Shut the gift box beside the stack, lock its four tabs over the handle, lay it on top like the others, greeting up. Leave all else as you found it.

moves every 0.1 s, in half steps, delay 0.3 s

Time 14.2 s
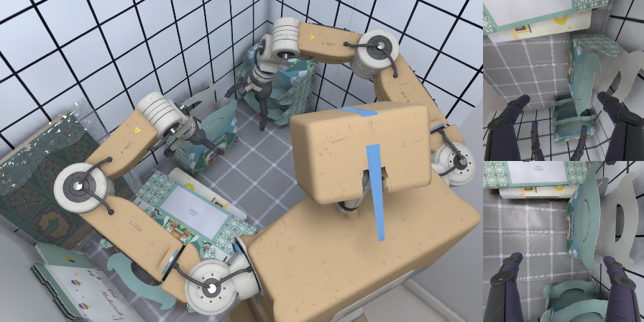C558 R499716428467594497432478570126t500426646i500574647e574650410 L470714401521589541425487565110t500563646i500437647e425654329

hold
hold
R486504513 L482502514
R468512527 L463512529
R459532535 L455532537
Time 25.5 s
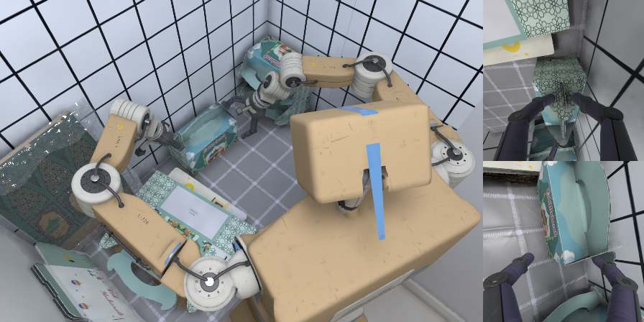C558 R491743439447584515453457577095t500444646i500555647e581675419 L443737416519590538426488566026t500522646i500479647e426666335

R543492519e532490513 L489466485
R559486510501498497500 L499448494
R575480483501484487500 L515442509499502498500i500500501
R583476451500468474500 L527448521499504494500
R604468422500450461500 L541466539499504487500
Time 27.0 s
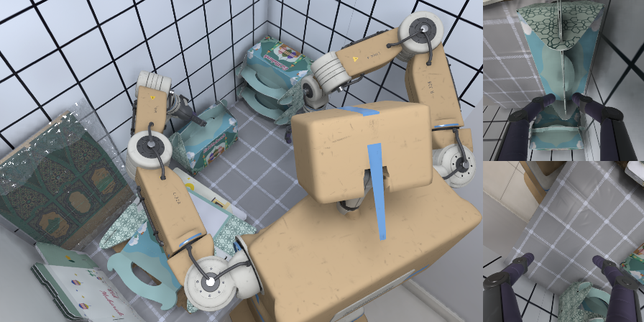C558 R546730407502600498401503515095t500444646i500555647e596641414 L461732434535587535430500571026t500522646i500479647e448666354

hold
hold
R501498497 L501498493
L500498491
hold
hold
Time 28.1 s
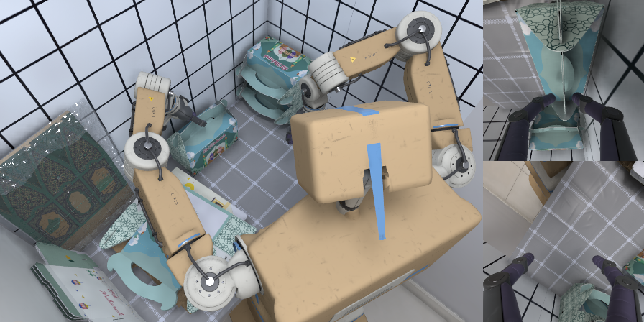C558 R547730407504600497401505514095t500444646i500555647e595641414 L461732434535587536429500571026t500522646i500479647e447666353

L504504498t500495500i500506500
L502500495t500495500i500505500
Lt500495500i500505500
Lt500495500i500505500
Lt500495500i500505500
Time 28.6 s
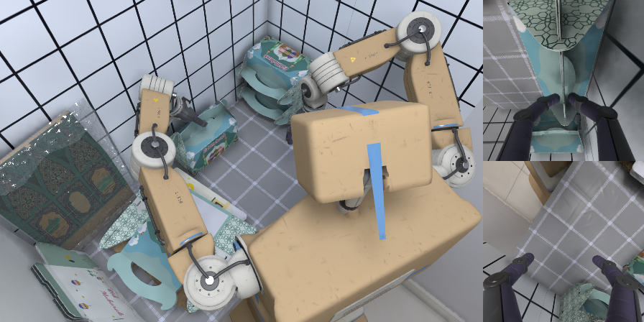C558 R547730407504600497401505514095t500444646i500555647e595641414 L462735435536586535429501571008t500513646i500489647e449668355

Lt500499499i500502499
Lt500489494i500517491
L504494494t500478487i500532479
L510476489t500472482i500539470
L518452486497496499500
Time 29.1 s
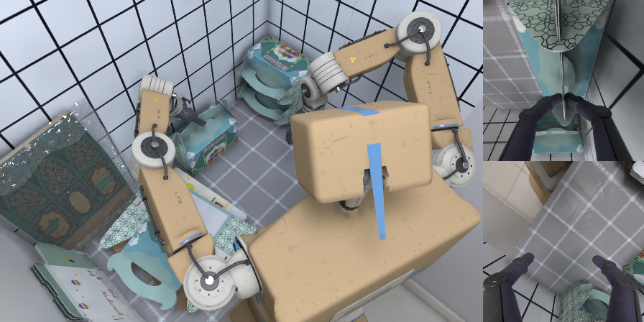C558 R547730407504600497401505514095t500444646i500555647e595641414 L462735435536586535429501571000t500509646i500492647e449668355

L518430486488484488500t500473483
L516418487478472475500i500538472
L514410487475466467500
L513412484477466466500
L508418477479466466500
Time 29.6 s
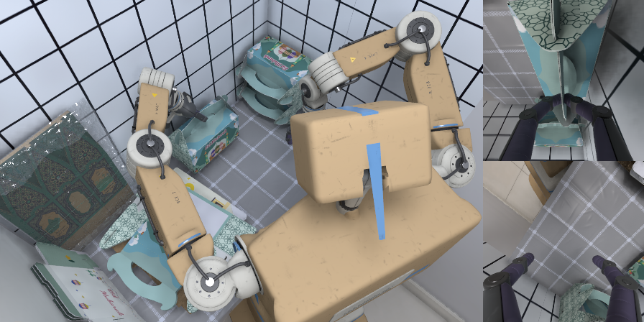C558 R546730407504600497401505514095t500444646i500555647e595641414 L464725433539586533424509565000t500507645i500495645e454662355

L505420472482464462500
L502424469484466463500
L502428469486466462500
L504442474491472469500
L506464478493480475500e471496482
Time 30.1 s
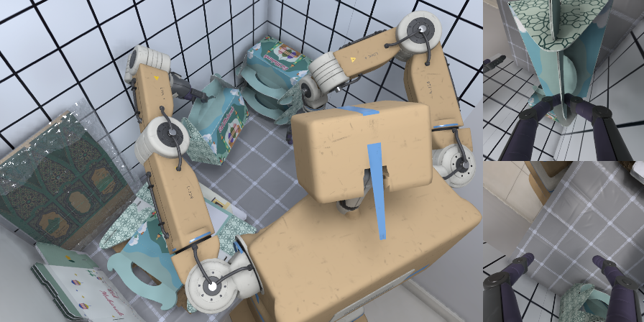C558 R547730407504600497401505514095t500444646i500555647e595641414 L467702430555577532417545533000t500506645i500495645e455654354

L508472479492484477500e430504465
L506464478495482478500e402520449
L509450481499476472500e395548443
L513442484501468467500e406566445
L521450493501466462500e429576452
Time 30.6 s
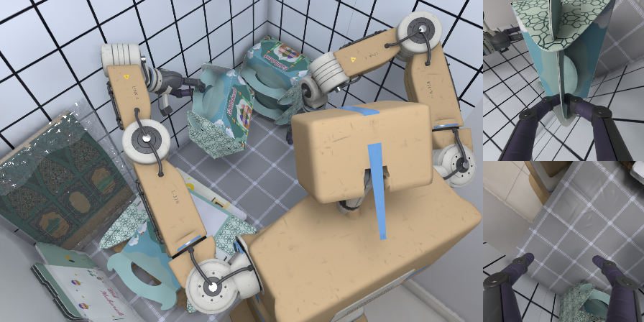C558 R547730407504600497401505514095t500444646i500555647e595641414 L468690425565565540426567510000t500506645i500495645e443654346

L533458505502464460500e453582466
L543474519505466461500
L547490528509466461500
L550508535512466462500
L554522540514464461500
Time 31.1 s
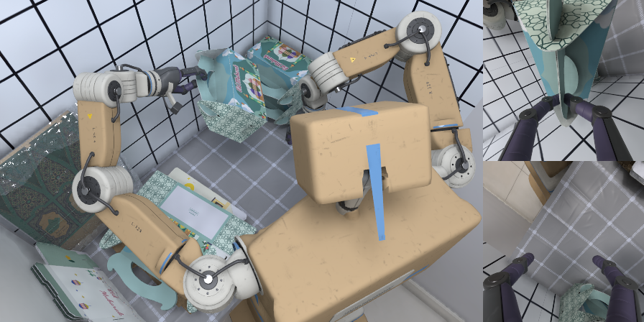C558 R546730407504600497401505514095t500444646i500555647e595641414 L473678425566544560450586492000t500506645i500494646e425674335

L559532542516464462500
L562540543517464464500
L566546546520464465500
L570548546521464469500
L577550547522464471500
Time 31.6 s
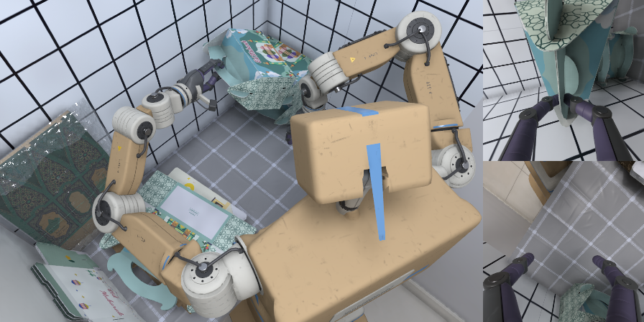C558 R546730407504600497401505514095t500444646i500555647e595641414 L486682437553516583484598492000t500506645i500494646e431702336

L578550549523466473500e632588513
L575544557518474481500t500475484i500539470
L566530563510484493500
L554516559506492499500
L540508546
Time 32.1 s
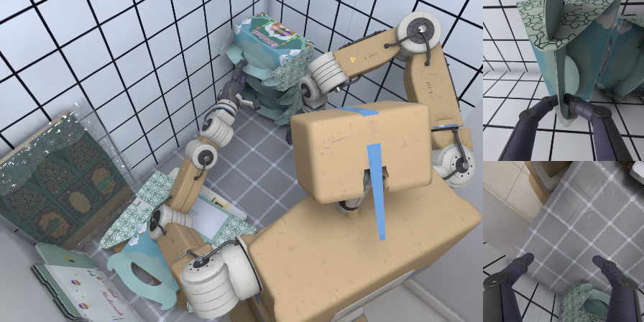C558 R547730407504600497401505514095t500444646i500555647e595641414 L503694451527489596511599509000t500506645i500494646e459726340

L524504525
L511500506
hold
L503496497500500500500
hold
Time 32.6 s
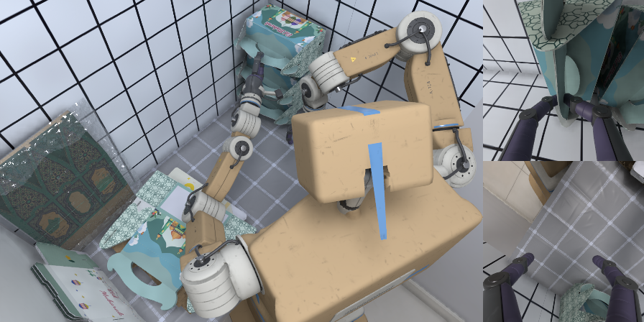C558 R547730407504600497401505514095t500444646i500555647e595641414 L512697463521485597512598513000t500506644i500494646e472722347

L501498497
L499504507503500501500
L498510516505500502500
L499518522505498502500
L501526522502498504500
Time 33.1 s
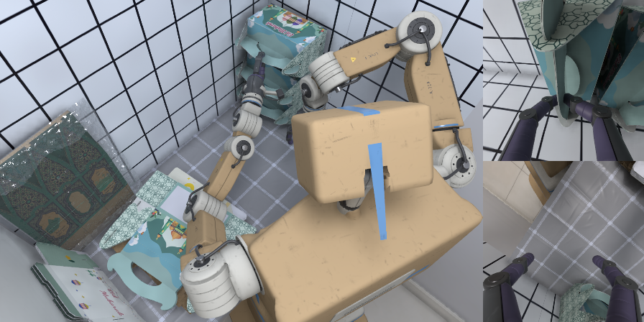C558 R547730407504600497401505514095t500444646i500555647e595641414 L513698464521485597512598513000t500506644i500494646e472722347

L499528513492498508500
L499524503485500511500
L497516497484500509500
L498510496487498506500
L499504498
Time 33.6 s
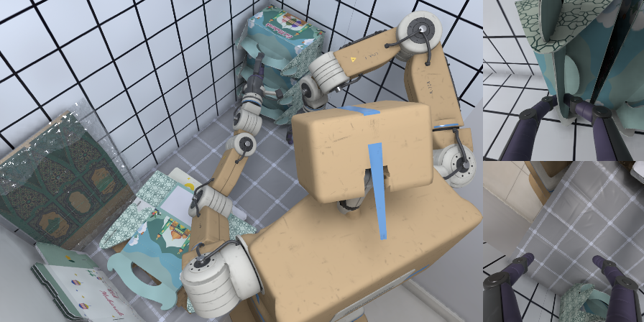C558 R547730407504600497401505514095t500444646i500555647e595641414 L513704469521487597507599511000t500506644i500494646e475720349

L499500498496500502500
hold
hold
hold
hold
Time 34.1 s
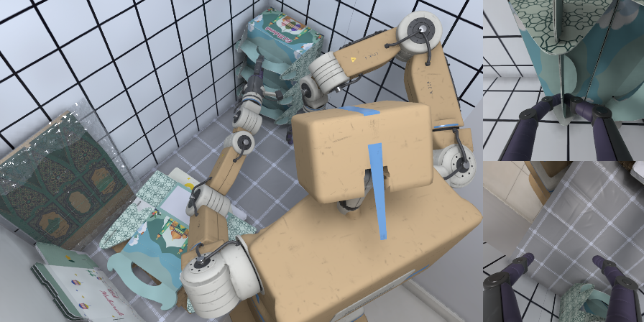C558 R547730407504600497401505514095t500444646i500555647e595641414 L513707469521496598503600504000t500506644i500494646e474719350

hold
L497496499
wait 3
Lt500487493i500522487
Lt500499500i500501500
Lt500502500i500498500
Lt500503500i500496500
Lt500510500i500489500
Lt500523500i500478500
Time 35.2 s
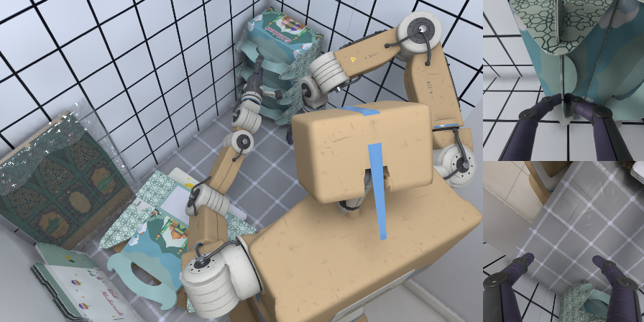C558 R547730407504600497401505514095t500444646i500555647e595641414 L512707469521496598503600503000t500508645i500493646e474719350

Lt500518500i500482500
Lt500510500i500489500
hold
hold
hold
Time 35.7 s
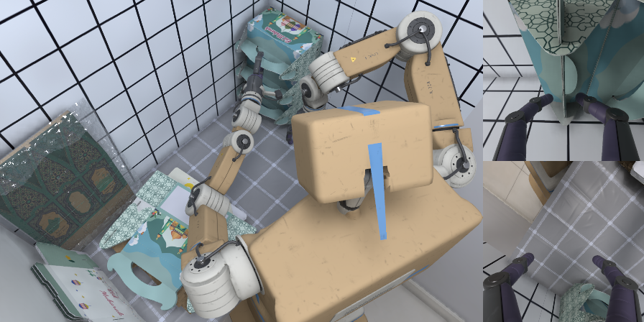C558 R547730407504600497401505514095t500444646i500555647e595641414 L512707469521496598503600503039t500529645i500473646e474719350

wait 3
L496496486
L494494470
L489492450
L486490436
L484490428e457532462
L483490427e457528460
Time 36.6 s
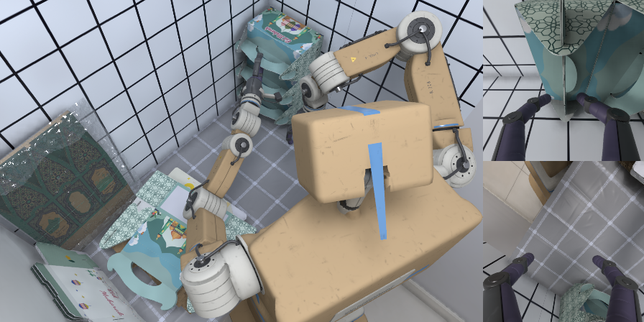C558 R547730407504600497401505514095t500444646i500555647e595641414 L511707464521496598503600503040t500529646i500473646e470723346

L485490435502500499500
L489490444
L492492462
hold
hold
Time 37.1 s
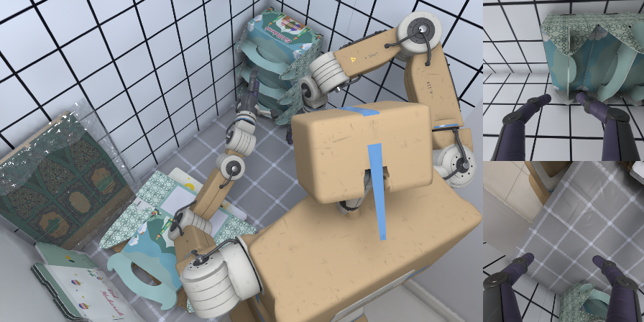C558 R547730407504600497401505514095t500444646i500555647e595641414 L507705447521496598504600503040t500529646i500472646e461730336

L501496497
hold
hold
hold
hold
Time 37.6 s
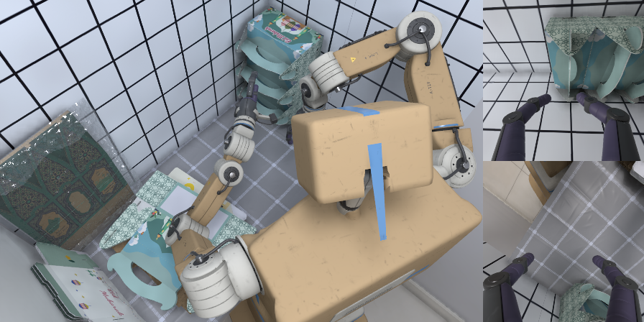C558 R547730407504600497401505514095t500444646i500555647e595641414 L507704445521496598504600504040t500529646i500472646e460731335

hold
hold
hold
hold
hold
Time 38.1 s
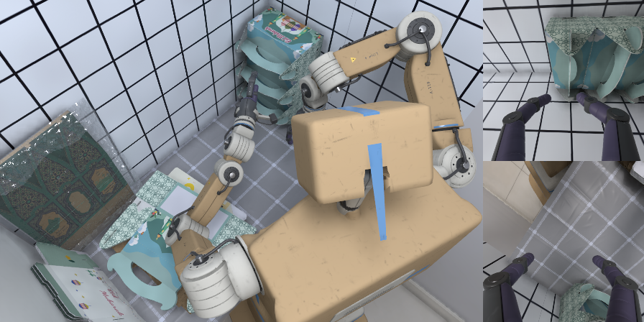C558 R547730407504600497401505514095t500444646i500555647e595641414 L507704445521496598504600504040t500529646i500472646e460731335

done
